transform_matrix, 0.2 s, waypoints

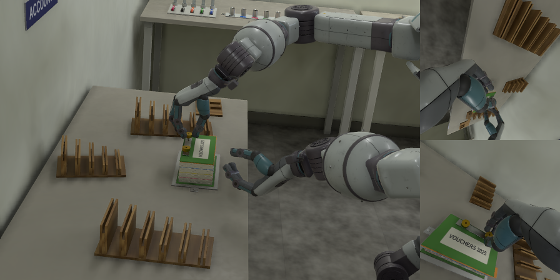R 786 -94 105, -1 0 -100, 100 -1 -1, 14, tips 21 39 153, 34 72 154, 9 74 154. L 655 164 150, 80 -59 12, -18 -5 98, 22, tips 21 -37 153, 30 -80 155, 6 -79 155. Base. Camera 710 1671 907, 1 -91 -42, -100 -5 8
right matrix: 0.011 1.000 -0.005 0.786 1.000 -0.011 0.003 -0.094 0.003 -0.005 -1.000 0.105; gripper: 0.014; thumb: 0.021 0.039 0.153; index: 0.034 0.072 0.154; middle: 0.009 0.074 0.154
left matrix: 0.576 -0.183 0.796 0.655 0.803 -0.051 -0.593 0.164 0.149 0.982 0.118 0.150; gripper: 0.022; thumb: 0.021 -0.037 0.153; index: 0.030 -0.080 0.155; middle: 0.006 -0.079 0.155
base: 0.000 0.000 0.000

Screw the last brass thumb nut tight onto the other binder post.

right matrix: 0.119 0.993 -0.005 0.786 0.993 -0.119 0.004 -0.094 0.004 -0.005 -1.000 0.102; gripper: 0.000; thumb: 0.023 0.052 0.150; index: 0.033 0.065 0.152; middle: 0.009 0.069 0.152
left matrix: 0.576 -0.184 0.796 0.655 0.803 -0.050 -0.593 0.165 0.149 0.982 0.119 0.150
